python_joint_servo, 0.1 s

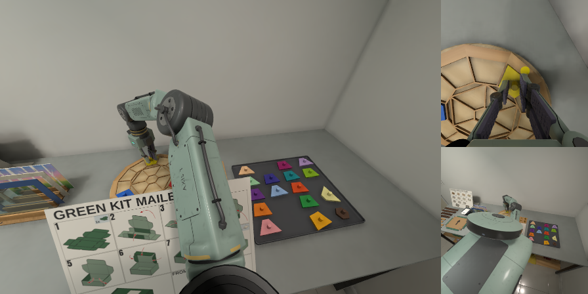R joints -18 119 -137 63 140 -69 173, 730 408 840, 0 0 -100, 91 -41 0, 20. Torso joints 613. Base. Camera 240 11 1352, 76 10 -64, 12 -99 0
arm.servo_j([-0.313, 2.083, -2.388, 1.105, 2.448, -1.212, 3.014])
arm.gripper.move(0.020)
torso.move(0.613)
base.move(0.000, 0.000, 0.000)

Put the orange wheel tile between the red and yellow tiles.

arm.servo_j([-0.308, 2.093, -2.381, 1.106, 2.450, -1.223, 3.013])
arm.gripper.move(0.033)
